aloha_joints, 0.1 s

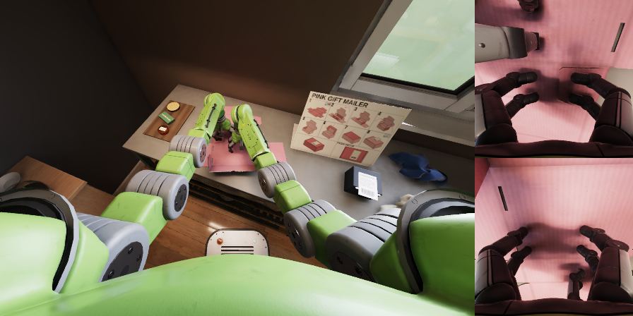R joints -20 23 31 42 141 116 69, 576 -18 17, 1 0 -100, -3 100 0, 80, tips 19 -48 146, 18 49 147, -18 48 147, -18 -48 147. L joints -9 49 7 28 39 -99 -50, 655 64 12, 1 -15 -99, -2 99 -15, 46, tips 18 31 131, 18 -31 131, -18 -31 131, -18 31 130. Torso joints 716. Base. Head 0 60. Camera 91 -1 746, 50 0 -87, 0 -100 0
[-0.162, 0.854, 0.118, 0.492, 0.685, -1.729, -0.875, 0.36, 0.018, 0.031, 0.131, 0.018, -0.031, 0.131, -0.018, -0.031, 0.131, -0.018, 0.031, 0.130, -0.346, 0.395, 0.539, 0.726, 2.465, 2.030, 1.209, 0.64, 0.019, -0.048, 0.146, 0.018, 0.049, 0.147, -0.018, 0.048, 0.147, -0.018, -0.048, 0.147, 0.716, 0.000, 0.000, 0.000, 0.002, 1.049]

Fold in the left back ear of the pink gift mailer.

[-0.159, 0.901, 0.076, 0.458, 0.673, -1.694, -0.897, 0.36, 0.018, 0.031, 0.131, 0.018, -0.031, 0.130, -0.018, -0.031, 0.131, -0.018, 0.031, 0.131, -0.344, 0.422, 0.480, 0.700, 2.502, 1.966, 1.238, 0.68, 0.019, -0.048, 0.146, 0.018, 0.054, 0.148, -0.018, 0.049, 0.146, -0.018, -0.035, 0.148, 0.714, 0.000, 0.000, 0.000, 0.002, 1.049]
